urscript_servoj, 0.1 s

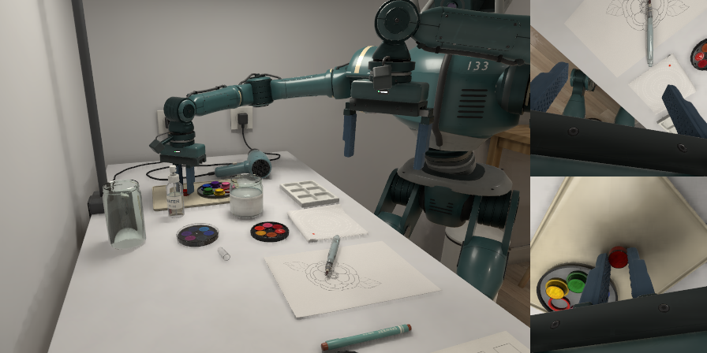R joints 69 70 -71 72 83 -87 -17, 469 -527 24, 0 0 -100, 31 -95 0, 21. L joints 104 11 -88 77 -77 98 -113, 483 4 207, 0 0 -100, 0 -100 0, 110. Torso joints 267. Base. Camera 1094 232 379, -75 -58 -32, -62 79 0
servoj([1.1975, 1.2151, -1.2426, 1.2543, 1.4545, -1.5102, -0.2909]) # right
rq_move(205) # right
servoj([1.8222, 0.1935, -1.5328, 1.3395, -1.3484, 1.7096, -1.9749]) # left
rq_move(0) # left
set_torso([0.267])
set_base([0.000, 0.000, 0.0000])

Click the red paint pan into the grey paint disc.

servoj([1.2105, 1.2268, -1.2337, 1.2757, 1.4551, -1.5332, -0.2815]) # right
rq_move(226) # right
